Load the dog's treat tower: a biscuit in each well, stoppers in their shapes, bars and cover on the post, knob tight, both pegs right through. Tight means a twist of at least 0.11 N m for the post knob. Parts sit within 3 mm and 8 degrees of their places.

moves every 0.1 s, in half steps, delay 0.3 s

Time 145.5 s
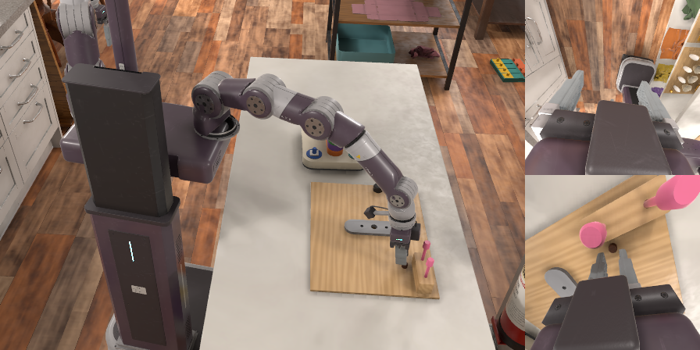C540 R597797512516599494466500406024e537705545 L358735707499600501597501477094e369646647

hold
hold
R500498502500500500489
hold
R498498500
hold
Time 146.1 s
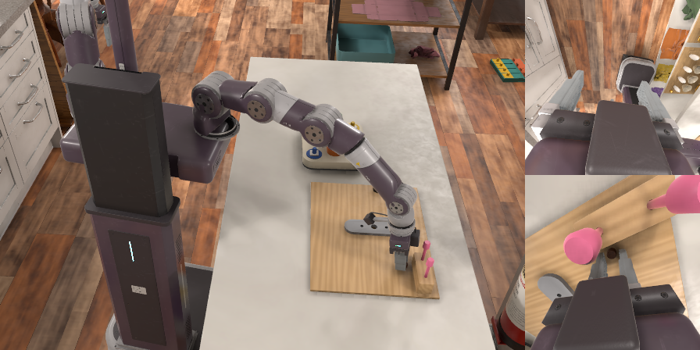C540 R597799512517598494466500406024e537707545 L358735707499600501597501477094e369646647

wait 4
R498498502
hold
R498498502
hold
hold
R496472512
R492448529
R483450568
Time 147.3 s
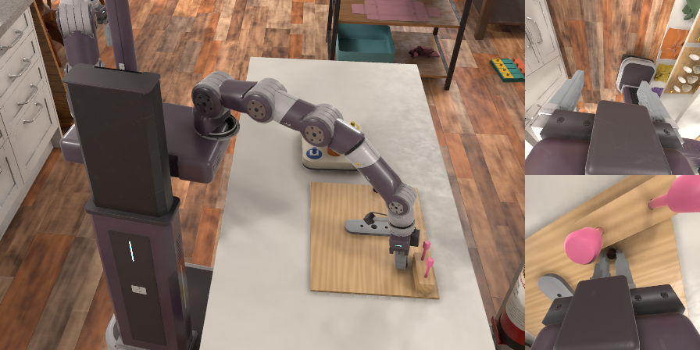C540 R597800512517598494466500406015e537707545 L358735707499600501597501477094e369646647

R474464603
R472472619
R472474621
R470476621
R470476621502498500500
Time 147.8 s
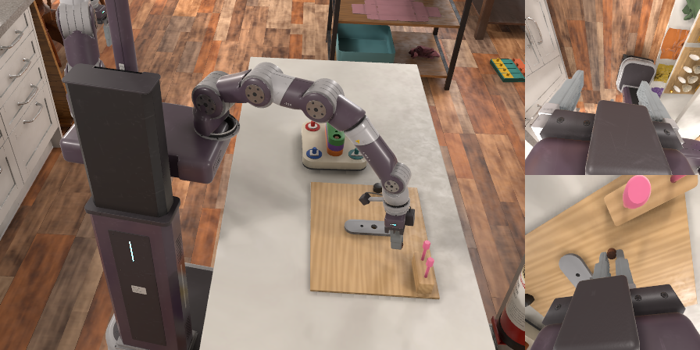C540 R593790529517598494466500406015e537686556 L358735707499600501597501477094e369646647

R470474621
R469474623502498502500
R470476621
R472476619
R472474621
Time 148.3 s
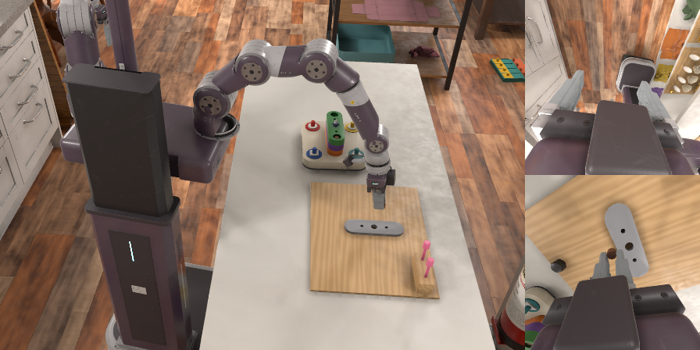C540 R586784562518598494467500406015e534672576 L358735707499600501597501477094e369646647

R470474621502498500500
R470476621
R470476621
R470474619
R470474619502498502500
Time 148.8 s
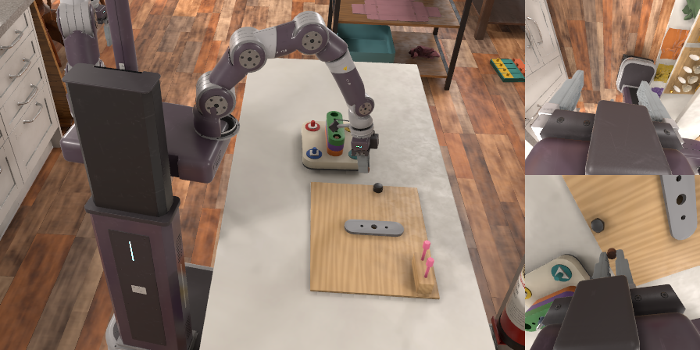C540 R578777596517598494468500405015e527665596 L358735707499600501597501477094e369646647

R472476619
R472476621
R470474621
R470476621502498500500
R472480619
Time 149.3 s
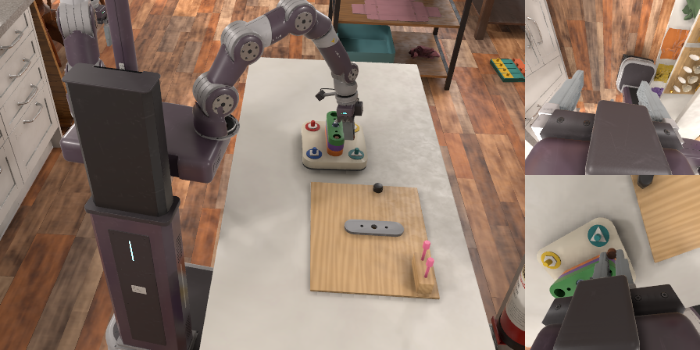C540 R572772625517598494469500405015e521663610 L358735708499600501597501477094e369646647

R473486611
R479512582
R488536543
R496528518
hold
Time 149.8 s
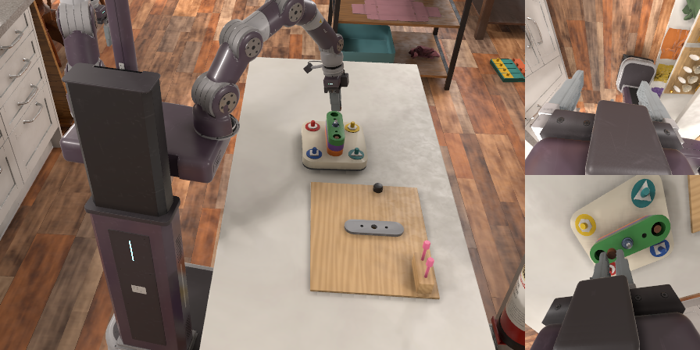C540 R564766658517598494470500405015e515666626 L358735708499600501597501477094e369646647

hold
hold
hold
hold
R500498498
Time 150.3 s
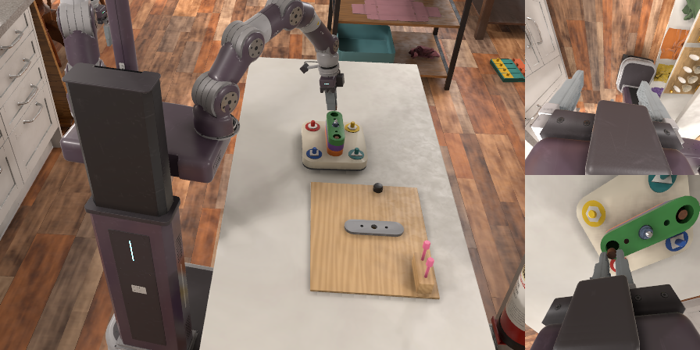C540 R563771664517599495470500405015e515671630 L358735707499600501597501477094e369646647

R501498496
hold
hold
hold
R500514498
R500526498502498500500
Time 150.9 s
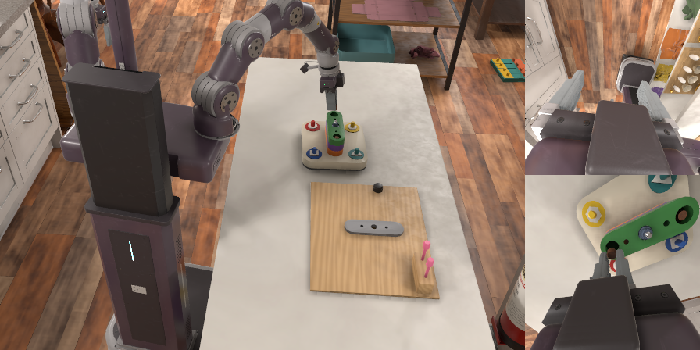C540 R563771664517599495470501405015e515670630 L358735707499600501597501477094e369646647

R500522498
R498514498
hold
hold
hold
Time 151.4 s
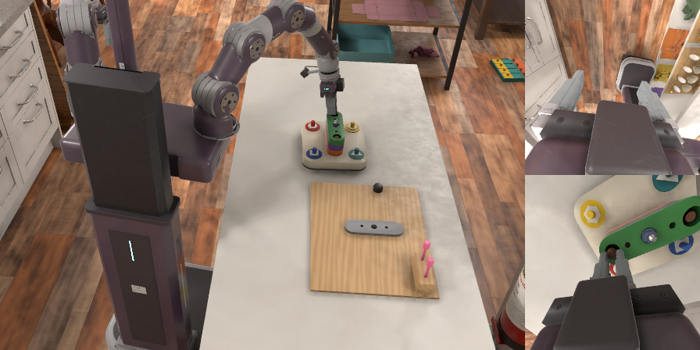C540 R563776664516599496470501404015e517673631 L358735708499600500597501477094e369646647

R498498498
R498498498500500500509
hold
hold
hold
R500494498500500500504
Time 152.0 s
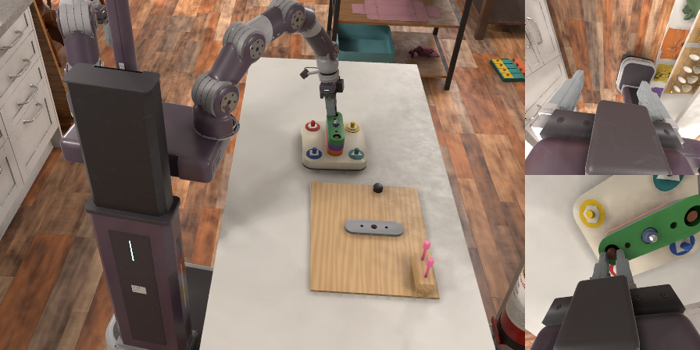C540 R563777664516599496470501404024e517674631 L358735707499600501597501477094e369646647

R501466492
R503442480500498502510
R510448443499496504500
R517472403501494504507
R521498386501494506500
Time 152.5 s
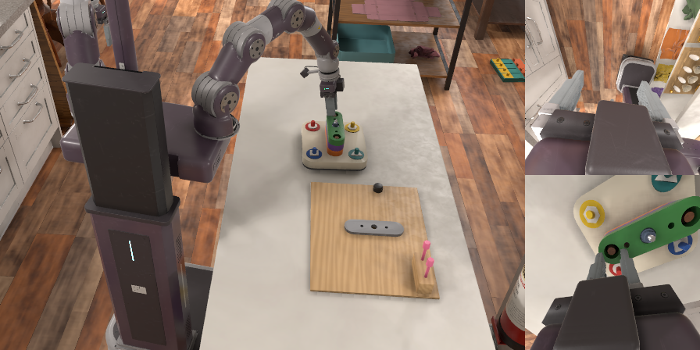C540 R563774663516599496471501404028e516671630 L358735708499600500597501477094e369646647

R522516380499494506507
R522526380499494506500
R522526380499494504507e536500442 Le500502502
R522526380499494504500
R522526378499494506507
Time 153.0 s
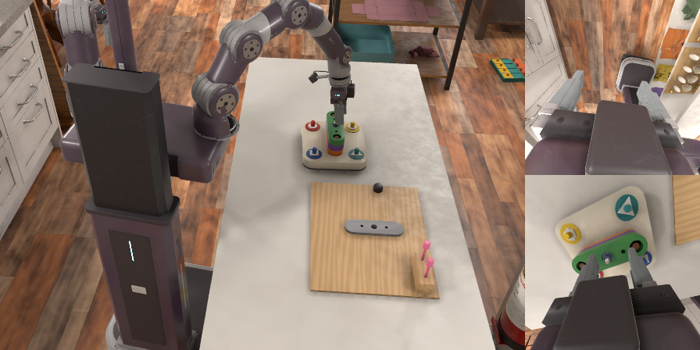C540 R568769639512599498476501403052e519663615 L358735707500600501597501477094e369646647

R520526378499494506500
R522526378499492504500
R522526378499492504500
R520526378499494504500
R520526380499494504500
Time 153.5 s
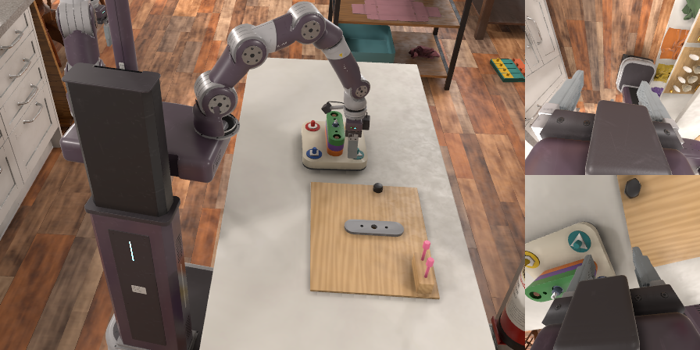C540 R574776606507600499482501402066e528665598 L358735707500600500597501477094e369646647

R522524380499494504500
R522524380497496504500
R521526386498496502500
R516532413498496502500
R507536446
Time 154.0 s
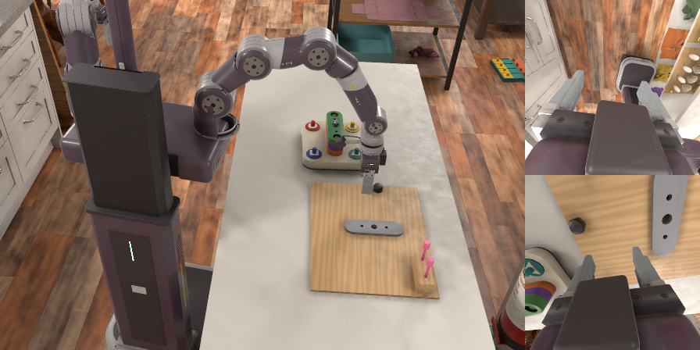C540 R581784570502600501489501401066e536676574 L358735707500600500597501477094e369646647

R503524476
hold
R498498500500500498500
hold
hold
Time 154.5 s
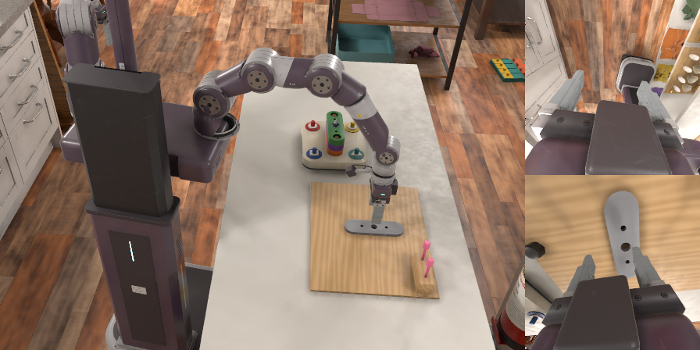C540 R585792554500600500491500400066e539684566 L358735707499600501597501477094e369646647

R497514475
R496530457
R494534469500498500500
R497526490
R498518498
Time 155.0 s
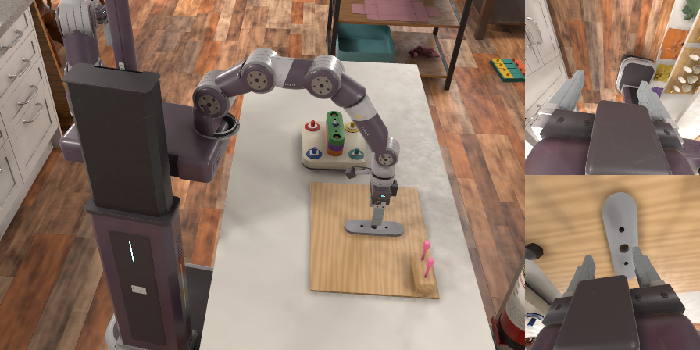C540 R584793552501600500491500400066e539685565 L358735707499600501597501477094e369646647

R498510500
R498504500
hold
hold
R498498500500500500479
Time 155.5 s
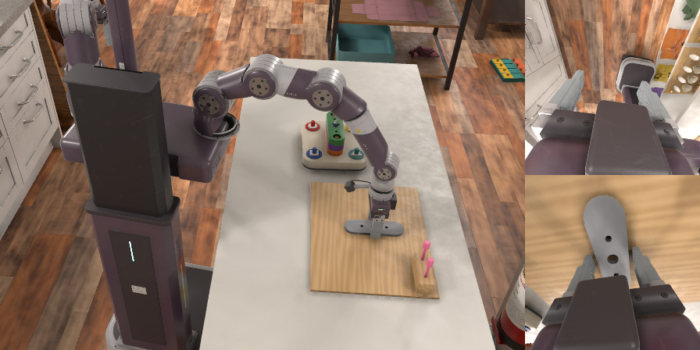C540 R584800547501600500492500400066e540692562 L358735707499600501597501477094e369646647

hold
hold
hold
hold
hold
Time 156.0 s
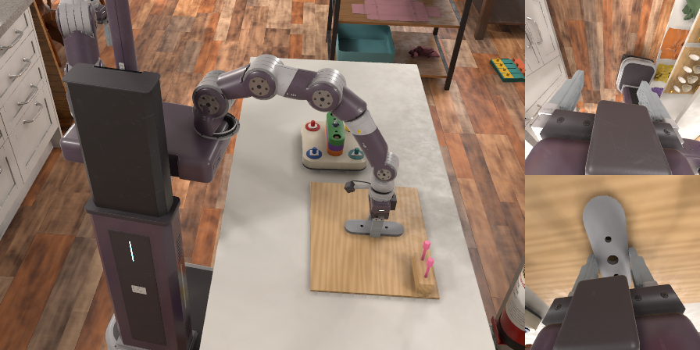C540 R584800547501600500492500400054e540692562 L358735707499600501597501477094e369646647

hold
hold
hold
R498498502
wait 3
R496470501500504500500
R494442511500512500500
R490434545500526500500
R481440580500538500500
R476448604500546502500
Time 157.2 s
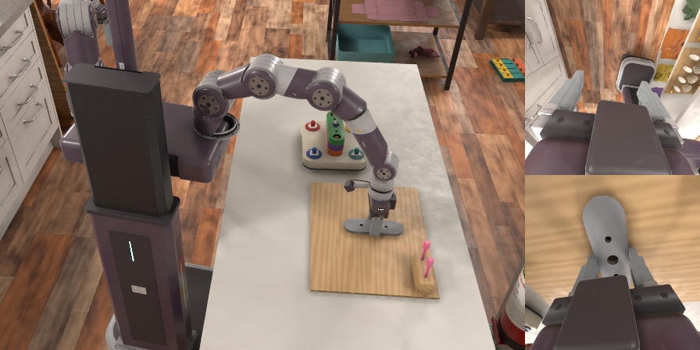C540 R584796548501600500489500401054e539686563 L358735707499600501597501477094e369646647

R475460614502552502500
R474464618502556500500
R472466617502556500500
R472464617502558500500
R472464617502560500500
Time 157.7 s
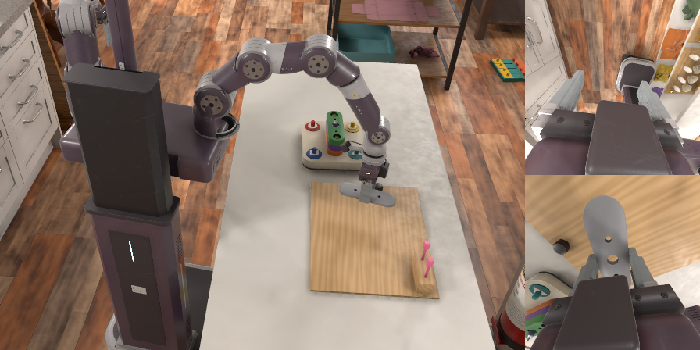C540 R579784570501600499455500411054e535674576 L358735707499600501597501477094e369646647

R474466618502560500500
R474466618502558500500
R472466617502556500500
R472466615502554500500
R475466614502550500500
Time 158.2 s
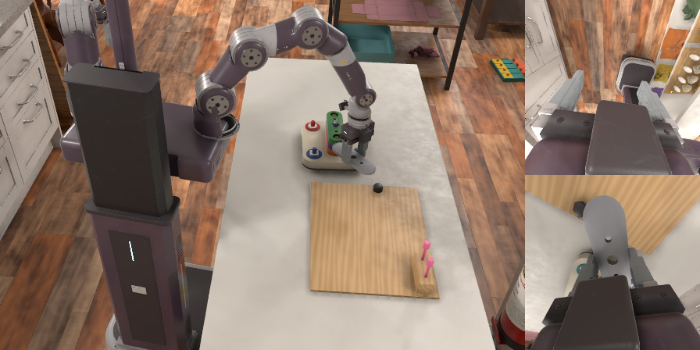C540 R571774605501600499412500453054e527663599 L358735707499600501597501477094e369646647

R475468608502544500500
R481488582502532500500
R487508553502520500500
R493510523502512500500
R499502506
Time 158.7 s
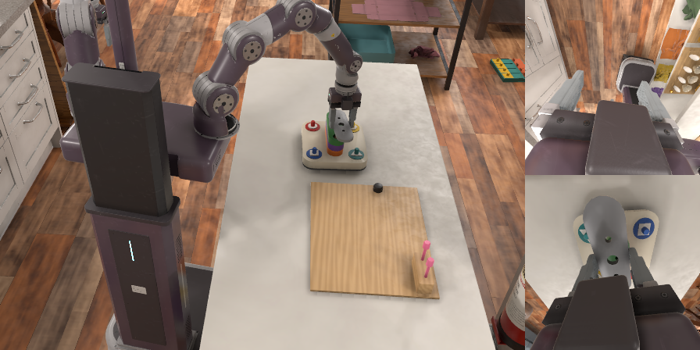C540 R565766636501600499400501498054e521662614 L358735708499600501597501477094e369646647

hold
hold
R498498500
hold
R498500512
